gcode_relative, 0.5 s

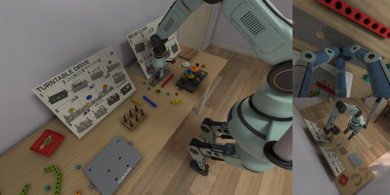R 512 -16 743, 0 0 -100, 5 100 0, 9, tips 0 -13 146, 11 6 146, -12 6 146. Base. Camera 108 572 1355, 44 -48 -76, -79 -62 -6

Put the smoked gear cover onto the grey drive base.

G91 G1 X0.2 Y0.1 Z26.4 A0.0 B0.0 C0.0 S0.0
M100 (index) -0.3 0.9 0.2
